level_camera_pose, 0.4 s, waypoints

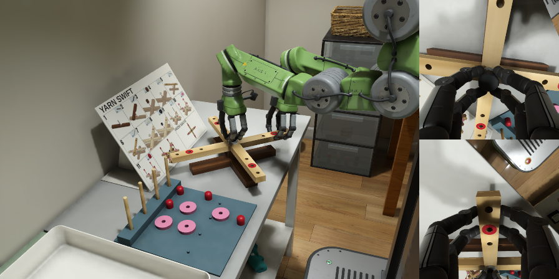R 200 628 1124, -19 98 -6, 33 0 -95, 27, tips 18 -21 146, 18 21 146, -18 21 146, -18 -21 146. L 44 599 1070, 0 100 0, 43 1 -90, 13, tips 19 13 146, 18 -15 146, -18 -10 145, -18 9 145. Base. Camera 703, -3 49 87, 100 5 0
R550657531481598494533500405027t500500500i500500500m500500500r500500500 L511650517500600500543501410013t500500500i500500500m500500500r500500500 B500500500

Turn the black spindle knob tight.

R550657531481598493533499405012t500512496i501481493m501482493r501517494 L512650518500600500460500408000t499488495i500520492m500514494r500487494
